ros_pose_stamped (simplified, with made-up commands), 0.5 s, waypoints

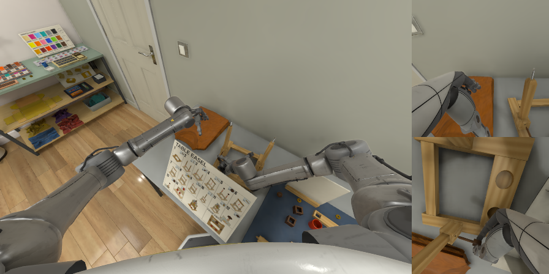R 558 -132 71, 83 48 -28, -27 -8 -96, 2, tips 16 38 134, 18 64 135, 7 48 68, -11 47 60. L 692 -56 214, -19 -37 -91, -95 30 8, 104, tips 9 10 133, 25 -112 135, 6 -113 135, -11 -113 131. Base. Camera 132 -9 825, 62 -6 -79, -11 -99 0
right_pose: {position: {x: 0.5579, y: -0.1323, z: 0.0705}, orientation: {x: -0.679, y: 0.423, z: -0.283, w: 0.529}}
right_gripper: {position: 0.0024}
right_thumb: {thumb_x: 0.0164, thumb_y: 0.0375, thumb_z: 0.1337}
right_index: {index_x: 0.0178, index_y: 0.0639, index_z: 0.1349}
right_middle: {middle_x: 0.0072, middle_y: 0.0484, middle_z: 0.0681}
right_ring: {ring_x: -0.0107, ring_y: 0.0469, ring_z: 0.0604}
left_pose: {position: {x: 0.6922, y: -0.0564, z: 0.2140}, orientation: {x: 0.584, y: -0.784, z: 0.092, w: 0.189}}
left_gripper: {position: 0.1037}
left_thumb: {thumb_x: 0.0088, thumb_y: 0.0099, thumb_z: 0.1331}
left_index: {index_x: 0.0249, index_y: -0.1125, index_z: 0.1348}
left_middle: {middle_x: 0.0065, middle_y: -0.1126, middle_z: 0.1353}
left_ring: {ring_x: -0.0114, ring_y: -0.1132, ring_z: 0.1313}
base: {forward: 0.0000, left: 0.0000, turn_left: 0.000}

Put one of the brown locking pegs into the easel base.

right_pose: {position: {x: 0.5691, y: -0.1403, z: 0.0680}, orientation: {x: -0.677, y: 0.436, z: -0.270, w: 0.528}}
right_gripper: {position: 0.0000}
right_thumb: {thumb_x: 0.0177, thumb_y: 0.0527, thumb_z: 0.1286}
right_index: {index_x: 0.0194, index_y: 0.0490, index_z: 0.1298}
right_middle: {middle_x: 0.0072, middle_y: 0.0479, middle_z: 0.0685}
right_ring: {ring_x: -0.0107, ring_y: 0.0470, ring_z: 0.0604}
left_pose: {position: {x: 0.6919, y: -0.0565, z: 0.2142}, orientation: {x: 0.584, y: -0.784, z: 0.092, w: 0.189}}
base: {forward: 0.0001, left: 0.0001, turn_left: 0.000}
